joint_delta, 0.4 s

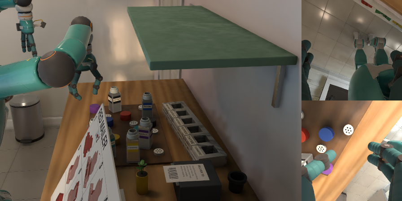R joints 112 89 -66 121 -67 98 53, 394 -259 164, -1 0 -100, -99 -13 1, 53, tips 0 -36 145, 12 34 146, -12 34 146. L joints 132 85 -72 130 -53 97 -13, 321 197 219, 0 0 -100, 0 -100 0, 126, tips 0 75 145, 12 -74 147, -12 -74 147. Torso joints 425. Base. Camera -8 -1328 617, 49 78 -40, 85 -53 0

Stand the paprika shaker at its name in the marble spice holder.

R500499500499500500500501t500500500i500500500m500500500 L499500500499499500499500 B479434521
